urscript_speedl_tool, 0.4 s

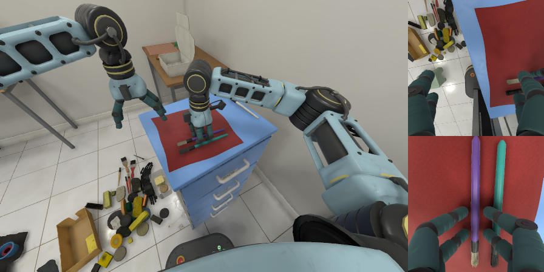R -13 381 334, 0 100 -1, 43 -1 -90, 20, tips 19 -18 131, 19 18 131, -19 18 131, -19 -18 131. L -193 281 324, 0 100 0, 97 0 26, 112, tips 19 66 131, 19 -66 131, -19 -66 131, -19 66 131. Base. Head -15 49. Camera 1348, 0 75 66, 100 0 0

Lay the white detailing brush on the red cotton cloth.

speedl(in_tool([0.034, -0.012, -0.054, 0.01, 0.00, 0.21]), a=5) # right
rq_move(208) # right
set_thumb([0.000, 0.000, 0.000]) # right
set_index([0.000, 0.000, 0.000]) # right
set_middle([0.000, 0.000, 0.000]) # right
set_ring([0.000, 0.000, 0.000]) # right
speedl(in_tool([0.000, 0.000, 0.000, 0.00, 0.00, 0.00]), a=5) # left
rq_move(0) # left
set_thumb([0.000, 0.000, 0.000]) # left
set_index([0.000, 0.000, 0.000]) # left
set_middle([0.000, 0.000, 0.000]) # left
set_ring([0.000, 0.000, 0.000]) # left
set_base([0.000, 0.000, 0.000])
set_head([0.00, 0.00])
